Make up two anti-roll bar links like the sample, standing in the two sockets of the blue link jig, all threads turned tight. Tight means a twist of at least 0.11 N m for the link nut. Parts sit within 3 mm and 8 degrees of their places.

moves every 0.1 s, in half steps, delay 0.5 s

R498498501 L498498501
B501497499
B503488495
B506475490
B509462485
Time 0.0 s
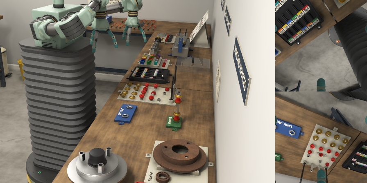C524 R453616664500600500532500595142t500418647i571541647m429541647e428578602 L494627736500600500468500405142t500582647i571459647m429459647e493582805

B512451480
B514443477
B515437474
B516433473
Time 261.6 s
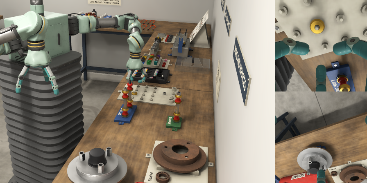C524 R409620535500600500588500547142t500418647i571541647m429541647e345585519 L499673675499600500600501500042t500529632i525486632m475486633e488600743

hold
hold
hold
hold
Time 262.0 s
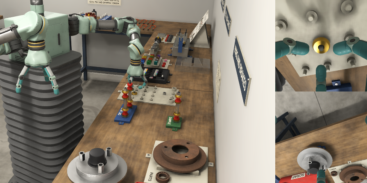C524 R410620535500600500588500547142t500418647i571541647m429541647e345585519 L500684679499600500600501506042t500529632i525486632m475486633e487605746

L498496500
hold
L498496500
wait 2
L498516500
L498534500500500498500
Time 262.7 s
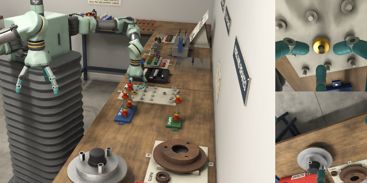C524 R410620535500600500588500547142t500418647i571541647m429541647e345585519 L500684679499600500600501506042t500529632i525486632m475486633e487606746

L496550502
L498546502
L498530502
hold
L498504502
Lt500500501
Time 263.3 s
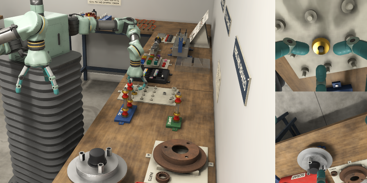C524 R409620535500600500588500547142t500418647i571541647m429541647e345585519 L500686679500600500600500506042t500529632i525486632m475486633e487607745

hold
Lt500495501i497501501m503502501
Lt500495500i496502501
L496504502t500495500m504503501
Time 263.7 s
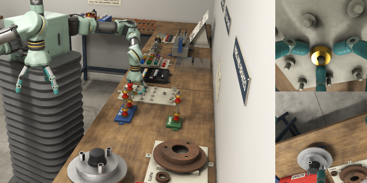C524 R409620535500600500588500547142t500418647i571541647m429541647e345585519 L500692679500600500600500506041t500529632i525486632m475485632e487610745

Lt500496500i496503500m504503500
Li496502500m504502500
Lt500501499i498501499m502501499
Lt500496497i491505495m509505495
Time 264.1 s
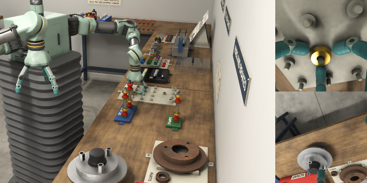C524 R409620535500600500588500547142t500418647i571541647m429541647e345585519 L500692679501600500600499506038t500527633i523486632m477486632e487610745

Lt500491494i485508490m515508490
Lt500489493i484509489m516509489
Lt500489494i485508490m515508490
Lt500490495i485508491m515508491
hold
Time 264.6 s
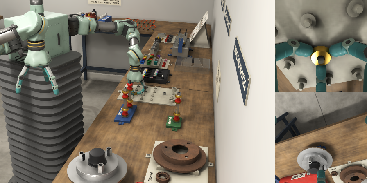C524 R409621535500600500588500547142t500418647i571541647m429541647e345585519 L500692679501600500600499506031t500523632i520488632m479488632e487610745

hold
L498488502
L498472500e504480496
L498452498500506500500
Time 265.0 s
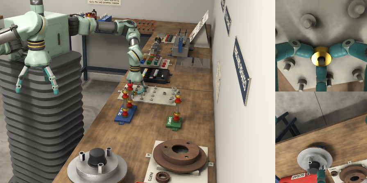C524 R410620535500600500588500547142t500418647i571541647m429541647e345585519 L500692679500600500600499506028t500522630i519489630m481489630e487610745

L497436490500512500500
L494418466500522500500
L489402437500530500500
L487396411500534500500
L487398399500536500500
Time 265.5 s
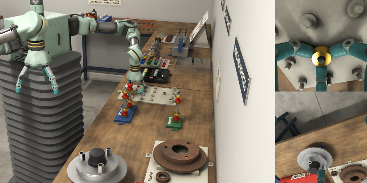C524 R410621535500600500588500547142t500418647i571541647m429541647e345585519 L500691679500600500600500506028t500522631i519489630m481489630e487609745

L486402393500536502500
L486402393500536500500
L484402393500536500500
L486402395500536500500
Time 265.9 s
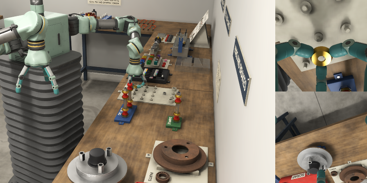C524 R409620535500600500588500547142t500418647i571541647m429541647e345585519 L499680676500600500600500498028t500522631i519489630m481489631e489602742

L487408401500534500500
L489418413500530500500
L490436433498524500500
L493454454498518500500
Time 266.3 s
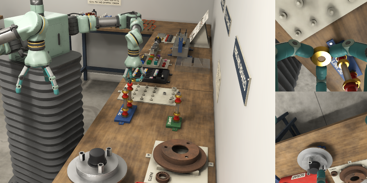C524 R410621535500600500588500547142t500418647i571541647m429541647e345585519 L497661656500600500596500473028t500522631i519489630m481489631e495593726

L495474476
hold
hold
hold
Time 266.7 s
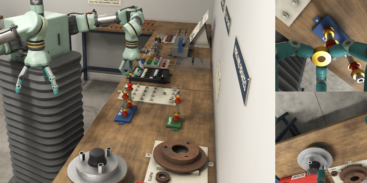C524 R409621535500600500588500547142t500418647i571541647m429541647e345585519 L494645638500600501589500454028t500522631i519490630m481489631e496582708

hold
hold
hold
hold
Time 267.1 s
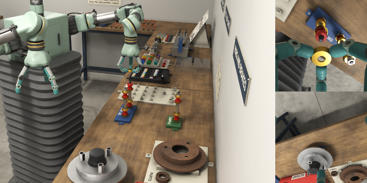C524 R409621535500600500588500547142t500418647i571541647m429541647e345585519 L493639631500600500585500447028t500522631i519490630m481489631e495578702

L500498506
Li486509491m514509491
hold
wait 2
L498512502
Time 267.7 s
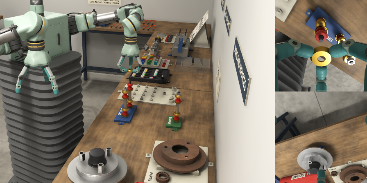C524 R409621535500600500588500547142t500418647i571541647m429541647e345585519 L493639631500600500585500447028t500522631i519490630m481489631e495578702

L498528502
L496548502
L498552502
L498546504500500500500
L498536504
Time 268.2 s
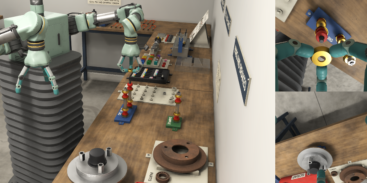C524 R409621535500600500588500547142t500418647i571541647m429541647e345585519 L494639632500600500585500447028t500523631i519490630m481490630e495578703

L498528504
L498526504
L500528502
L498532504
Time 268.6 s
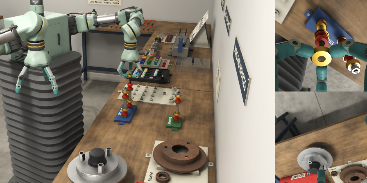C524 R409621535500600500588500547142t500418647i571541647m429541647e345585519 L493647631500600500585500447028t500523631i519490630m481490630e496583702

L500524504
hold
L500502502
L498498502
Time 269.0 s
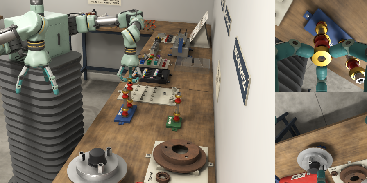C524 R409621535500600500588500547142t500418647i571541647m429541647e345585519 L493653632500600500585500447028t500523631i519490630m481490630e496586702

hold
hold
hold
hold
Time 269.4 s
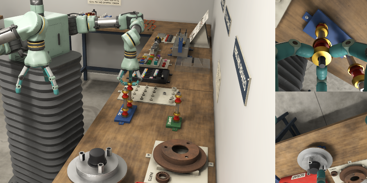C524 R409621535500600500588500547142t500418647i571541647m429541647e345585519 L493657632500600500585500447028t500523631i519490630m481490630e497589702

L500496502
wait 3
Lt500492496i489507494m511507494
Lt500497498i496502498m504502498
L498496504t500501500i501500500m499500500
Lt500502500i501499500m499499500
Lt500503500i502499500m498499500
Lt500503500i502499500m498499500
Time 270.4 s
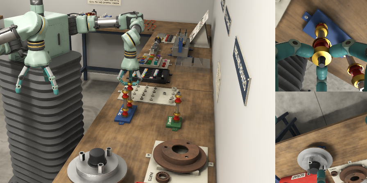C524 R409621535500600500588500547142t500418647i571541647m429541647e345585519 L493657631500600500585500447028t500523631i519490630m481490630e497589702

Li502499499m498499499
Lt500502500i502498500m498498500
Lt500501501i502498501m498498501
Lt500501501
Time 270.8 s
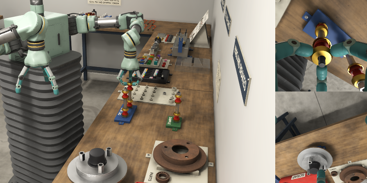C524 R409621535500600500588500547142t500418647i571541647m429541647e345585519 L493657632500600500585500447032t500525631i521489631m479489631e497589702

Li502499501m499499501
hold
L500494502
L500484502500494500500
L500468502500486500500
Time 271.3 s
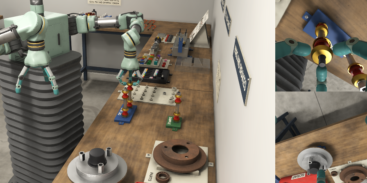C524 R409621535500600500588500547142t500418647i571541647m429541647e345585519 L493657632500600500585500447039t500528632i523487632m476487632e497589702

L502440506500470500500
L505418510500454500500
L521422525500442500500
L536448542500436500500
L559494563500434500500
L576530578500432500500
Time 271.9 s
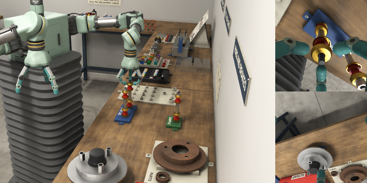C524 R409621535500600500588500547142t500418647i571541647m429541647e345585519 L493655631500600500586500450041t500529632i525486632m476486632e497588702

L587556589500432500500
L591564593500432500500
L591566595500432500500
L589566595500432500500
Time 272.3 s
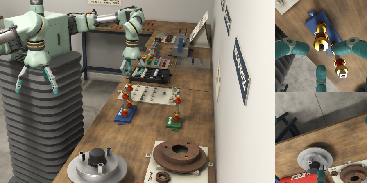C524 R409621535500600500588500547142t500418647i571541647m429541647e345585519 L495643633500600500596500474041t500529632i525486632m476486632e496582705

L589566595500430498500
L589566593500432498500
L589568593500432498500
L587568591500434500500
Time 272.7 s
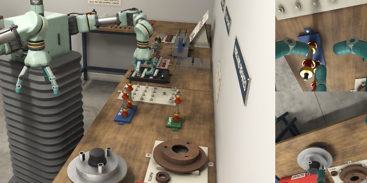C524 R410621535500600500588500547142t500418647i571541647m429541647e345585519 L509648646500600500599500515041t500529632i525486632m476486632e496588717

L576574580500440500500
L563578565500450498500
L538574542500468498500
L519560521
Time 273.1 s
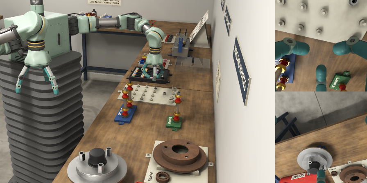C524 R409620535500600500588500547142t500418647i571541647m429541647e345585519 L527662664500600500581500558041t500529632i525486632m476486632e494596727

L506534506
hold
hold
hold
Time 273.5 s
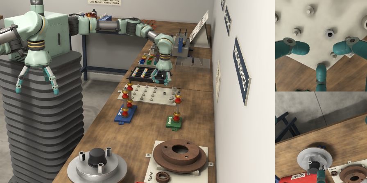C524 R410620535500600500588500547142t500418647i571541647m429541647e345585519 L541675679499600500555501584041t500529632i525486632m476486632e494605730

hold
hold
hold
L496498500
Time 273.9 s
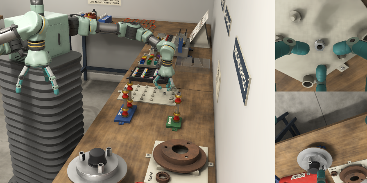C524 R410620535500600500588500547142t500418647i571541647m429541647e345585519 L544683681500600500549500587041t500529632i525486632m476486632e493609729

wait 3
L496512502t500495500i497501500m503501500
L496528502500498500500t500494500i496502500m504502500
L494540500
L496538500t500497500i496502500m503502500
L496526500t500499499i496502498m504502498
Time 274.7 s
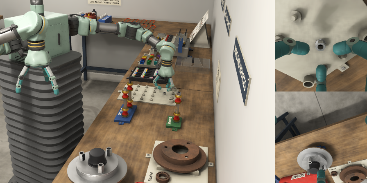C524 R410620535500600500588500547142t500418647i571541647m429541647e345585519 L544684681500600500549500587041t500529632i525486632m476486632e493609729

Lt500499500i498501500m501501500
Lt500498498i495503497m505503497
Lt500500501i500500502m500500502
Lt500497498i496503498m505503498
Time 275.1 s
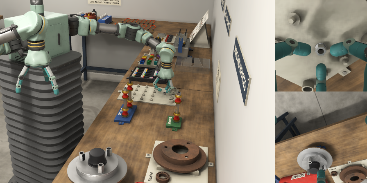C524 R410620535500600500588500547142t500418647i571541647m429541647e345585519 L544688681500600500548500588033t500523632i522488632m479488632e493612728

Lt500498501i499501502m501501502
Lt500496501i497502501m503502501
Li497501502m503501502
Lt500496501i496502501m504502501
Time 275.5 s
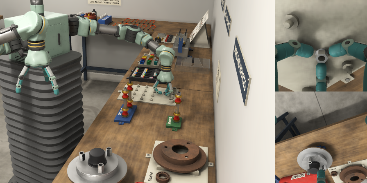C524 R410620535500600500588500547142t500418647i571541647m429541647e345585519 L543691681500600500548500588028t500522632i519489631m481489631e493614728

Lt500496500i496502500m504502500
Lt500495500i495503500m505503500
Lt500497497i495503496m505503496
Lt500494495i491505492m509506492
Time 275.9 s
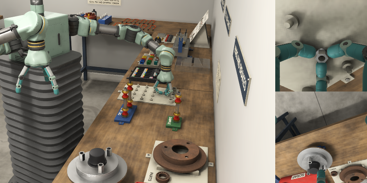C524 R410620535500600500588500547142t500418647i571541647m429541647e345585519 L543691681500600500548500588020t500519632i516491632m485491632e493614728

Lt500491492i487508488m513508488
Li487507490m513507490
hold
Lt500491494
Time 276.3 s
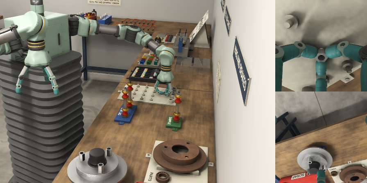C524 R410620535500600500588500547142t500418647i571541647m429541647e345585519 L543691681500600500548500588015t500516634i513492634m487492634e493613728

hold
hold
L498484502
L498468500500498500500
